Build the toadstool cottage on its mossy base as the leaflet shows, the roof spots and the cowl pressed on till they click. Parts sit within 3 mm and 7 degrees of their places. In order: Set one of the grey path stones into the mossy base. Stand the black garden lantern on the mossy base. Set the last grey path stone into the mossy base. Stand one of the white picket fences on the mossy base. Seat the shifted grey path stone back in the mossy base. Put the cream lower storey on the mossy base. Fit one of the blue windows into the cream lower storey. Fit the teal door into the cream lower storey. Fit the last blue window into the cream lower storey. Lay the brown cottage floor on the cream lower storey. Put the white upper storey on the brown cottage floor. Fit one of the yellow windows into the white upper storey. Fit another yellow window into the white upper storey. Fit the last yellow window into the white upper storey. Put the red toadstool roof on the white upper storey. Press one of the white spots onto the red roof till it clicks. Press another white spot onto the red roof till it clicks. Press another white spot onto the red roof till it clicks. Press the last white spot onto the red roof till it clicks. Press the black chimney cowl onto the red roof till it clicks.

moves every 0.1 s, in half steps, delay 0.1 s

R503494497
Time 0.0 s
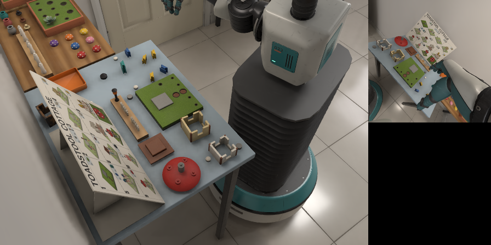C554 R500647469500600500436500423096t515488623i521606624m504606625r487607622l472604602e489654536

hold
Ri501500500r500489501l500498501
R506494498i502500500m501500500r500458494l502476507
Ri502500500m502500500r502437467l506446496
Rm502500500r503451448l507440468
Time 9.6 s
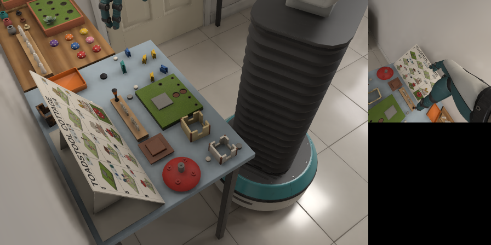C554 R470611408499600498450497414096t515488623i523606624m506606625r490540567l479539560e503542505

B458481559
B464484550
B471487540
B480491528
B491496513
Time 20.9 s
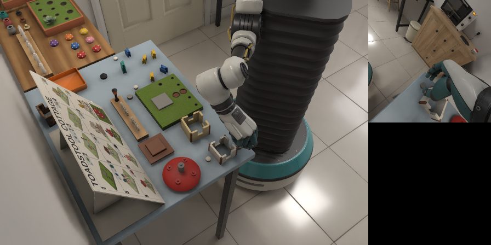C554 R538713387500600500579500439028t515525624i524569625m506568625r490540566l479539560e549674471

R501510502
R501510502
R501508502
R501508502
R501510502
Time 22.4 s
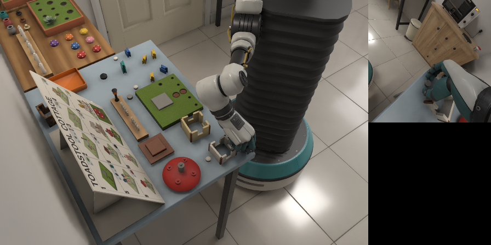C554 R538719388500600500579500438029t515525624i524569625m506568625r490540566l479539560e549675472

hold
Rt500505500i500495500m500495500
hold
R502498499t500505500i500495500m500495500
Rt500504500i500495500m500495500
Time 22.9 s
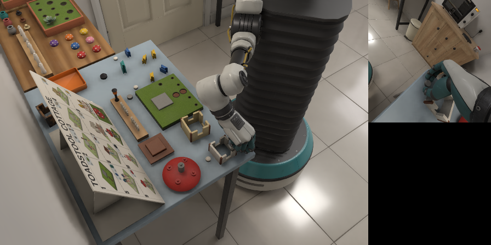C554 R538719388500600500579500438022t515528624i524565625m506565625r490540566l479539560e549675472

Rt500504500i500495500m500495500
Rt500505500i500495500m500495500
Rt500501500i500495500m501500500
Ri500494500m500501500
Rt500506499i500498499m500497499
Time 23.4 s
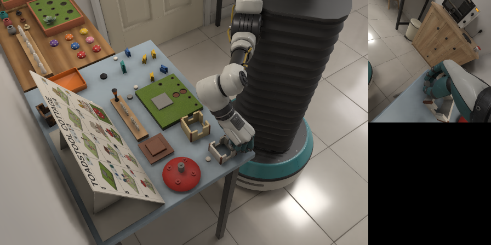C554 R538719387500600500579500438014t515530625i524559626m506560626r490540566l479539560e549674471

Rt501511497i499497498m500494498r500500498l500501498
Rt502516496i499496498m500493498r500500497l501500497
Rt502514496r500500497l501501497
Rt501513496i499495498m499494497r500500497l501501497
Rr500500497
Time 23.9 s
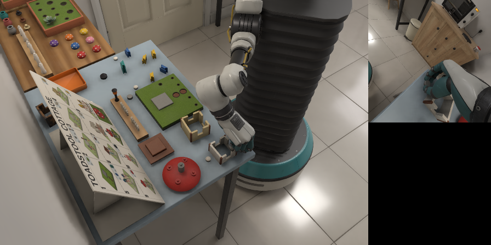C554 R538719387500600500579500438012t515532625i524558626m507559626r490540563l479540557e549674471

Rr500500497l500500498
hold
R501494502r500501497l500500498
R503488503499500498500
R495478519r500501497l500501498
R486466546497504500500
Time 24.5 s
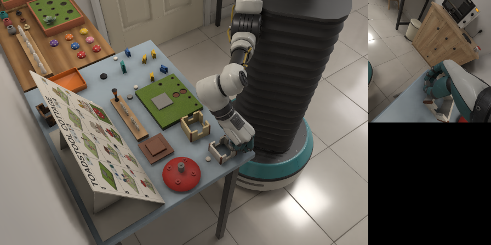C554 R538719387500600500579500438012t515532624i524558625m506559625r490541559l479540553e549675471

R472466578498508501500
R462474602500510500500i498494498r500501499l500501499
R456484612502510499500
R450488615502510499500
R440490610501510502500r499501499
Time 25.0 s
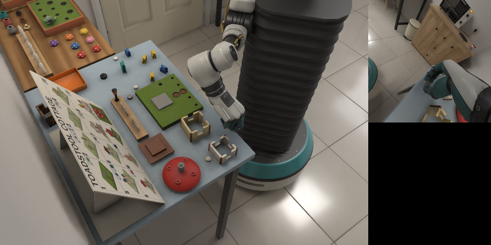C554 R531713405500600499575499434012t515532624i524558625m506559625r490542556l478542551e544682489

R432490603501508502500
R422490596500508500500
R414492587502506499500
R412494579502506499500
R413494570502506499500
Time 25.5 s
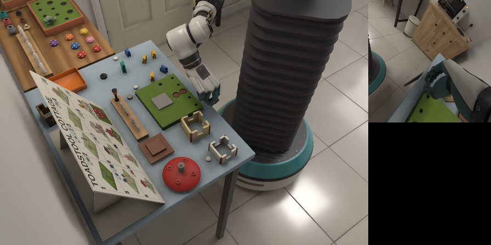C554 R513711430500600499570500429012t515532624i523558625m506559625r490543556l478542551e518679520

R422496560
R437500547500504500500
R462508529
R485516513
R498516501
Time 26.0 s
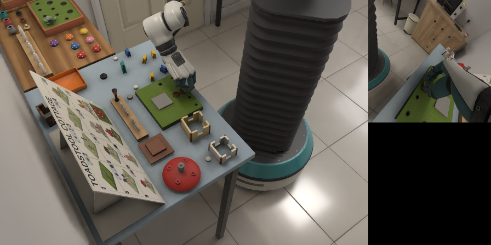C554 R496711443500600499568499426012t515532624i523558625m506559625r490543556l478542551e495658537

hold
hold
R500498500
hold
hold
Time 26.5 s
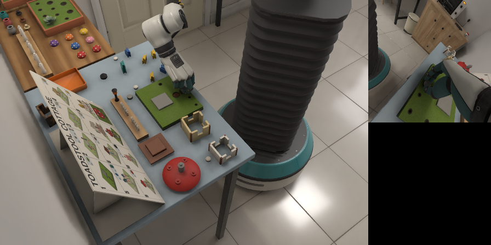C554 R496714444500600499568499426012t515532624i523558625m506559625r490543556l478542551e496659537

hold
R502498499
R500498497
R499502496501500502500
R502506496
R503510497
R503506500
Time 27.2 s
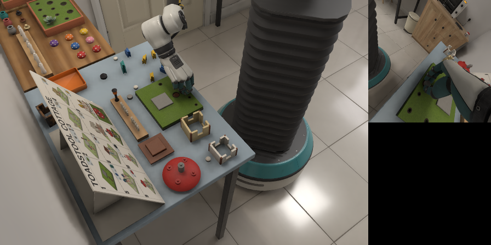C554 R495714443500600500568500426012t515532624i523558625m506559625r490543556l478542551e497661536

R502498499
hold
R502498499
hold
hold
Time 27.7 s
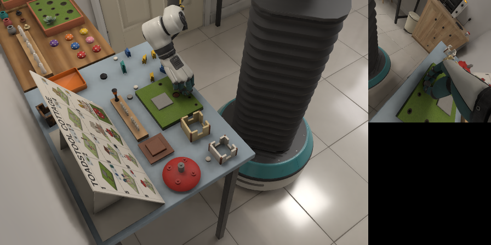C554 R495715443500600500568500426012t515532624i523558625m506559625r490543556l478542551e497661536

hold
Rt500509498i499496499m500495498
Rt500503499i500499499m500498499
Rt500499500i500501500m500501500
Rt500497500i500503500m500503500
Rt500495500i500505500m500505500
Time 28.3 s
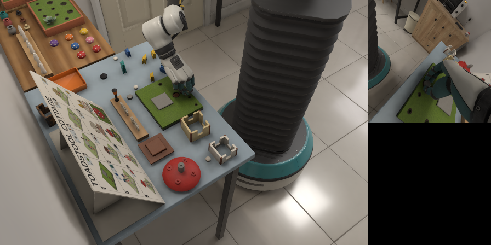C554 R496715443500600500568500426013t515531624i524559625m506560625r490543556l478542551e497661536

Rt500493500i500509500m500508500r500500503l501498503
Rt500493500i500506500m500505500r500499504l500499503
Rr500498507l500498505
R503496500t500497500r500500504l500499503
R503484500t500499500r500501503
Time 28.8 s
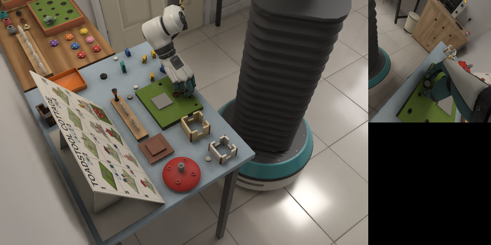C554 R495715443500600500568500426029t515523624i524567625m506568625r490541560l478540555e497661536

R497472500t500503500r500500502l501500502
R472458495502502499500r500500502
R445454491500504497500
R413456486499508498500r500499501l500500502
R395464483500510500500r500499501
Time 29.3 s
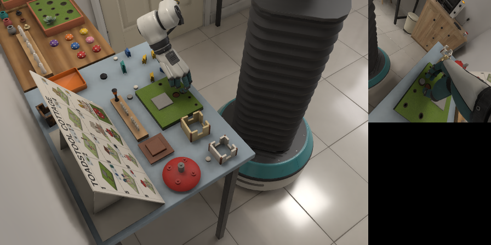C554 R491708443500600500567500426027t515525624i524568625m506568625r490542564l479540558e491654536

R384468482500512500500
R382470481500510500500r500499501
R381470482500510503500
R382472481500510503500
R385474484501510502500
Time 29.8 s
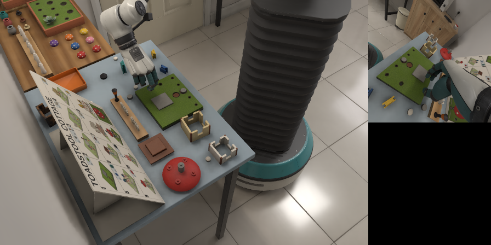C554 R463701439501600500560499420027t515525624i524568625m506568625r490540566l478539560e485649525

R396478485500510500500
R417490488501508502500
R444502492
R473506496501502502500
hold
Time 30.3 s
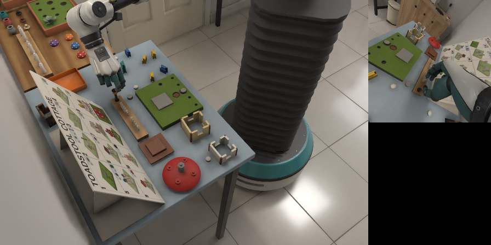C554 R441698435501600500554499416027t515525624i524568625m506568625r490540566l478539560e484648505

hold
hold
hold
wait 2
R504496505
hold
